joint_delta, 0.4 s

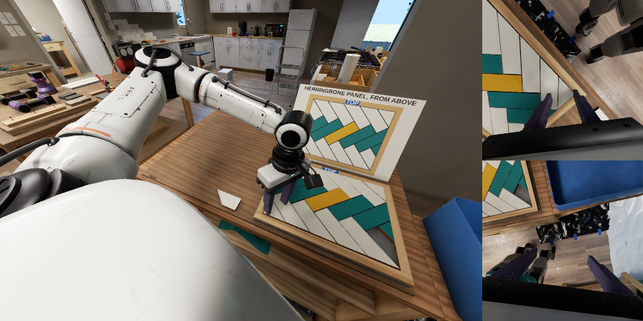R joints -14 126 33 119 -52 85 -137, 345 -293 252, 0 0 -100, 0 -100 0, 128. L joints 106 46 -112 118 95 -75 -35, 397 185 66, 0 0 -100, -97 24 0, 53. Torso joints 398. Base. Head 46 42. Camera 129 60 494, 52 53 -67, 72 -70 0

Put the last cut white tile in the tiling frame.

R499499499503498497501500 L534708458611455465640505 T502 B500500500
